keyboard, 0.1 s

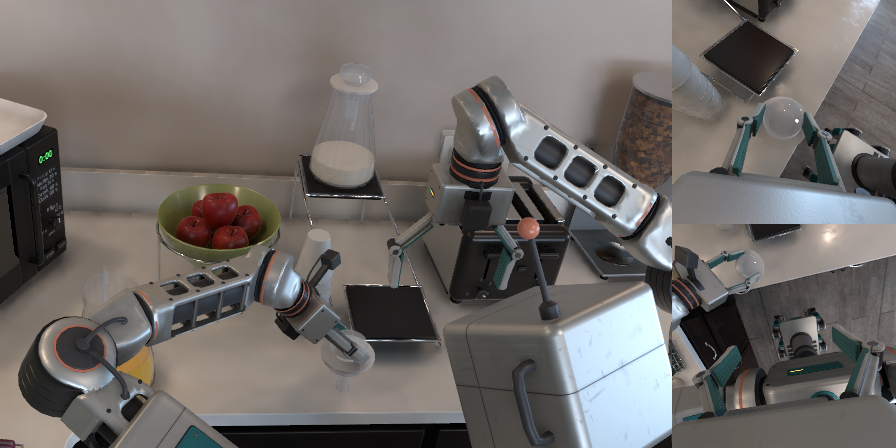R 238 664 898, 0 100 0, 99 0 13, 144. L 133 919 1047, 57 74 35, 52 0 -86, 63. Camera 1943, 7 54 84, 99 -12 0

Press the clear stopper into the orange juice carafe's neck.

R> d1 r11 s5 i1 L> r9 s1 x10
